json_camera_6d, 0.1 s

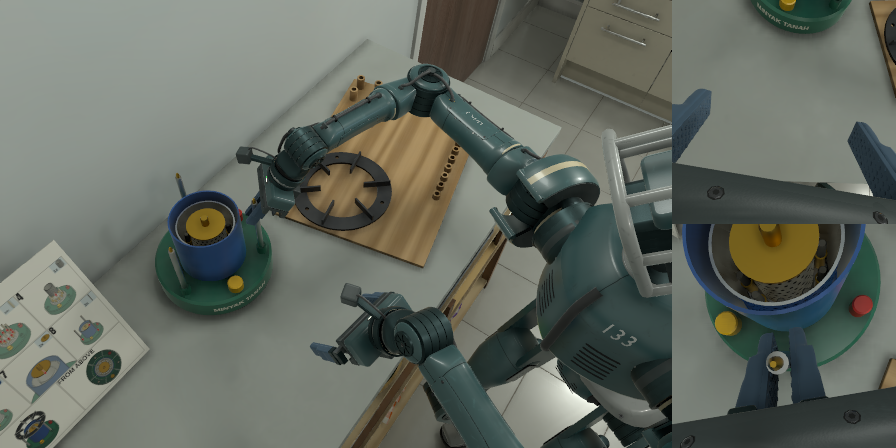R -167 -17 1178, -54 57 62, -16 -80 58, 11. L 13 162 954, -49 8 87, 68 -59 43, 110. Base. Camera 1127, 2 -59 -81
{"right": {"position": [-0.167, -0.017, 1.178], "rotation": [-0.824, -0.212, -0.525, -0.165, -0.797, 0.581], "gripper": 0.011}, "left": {"position": [0.013, 0.162, 0.954], "rotation": [-0.545, -0.805, -0.234, 0.682, -0.588, 0.435], "gripper": 0.110}, "base": [0.000, 0.000, 0.000]}

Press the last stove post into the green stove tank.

{"right": {"position": [-0.167, -0.014, 1.182], "rotation": [-0.827, -0.210, -0.522, -0.165, -0.797, 0.581], "gripper": 0.000}, "left": {"position": [0.013, 0.162, 0.954], "rotation": [-0.545, -0.805, -0.235, 0.682, -0.588, 0.435], "gripper": 0.110}, "base": [0.000, 0.000, 0.000]}
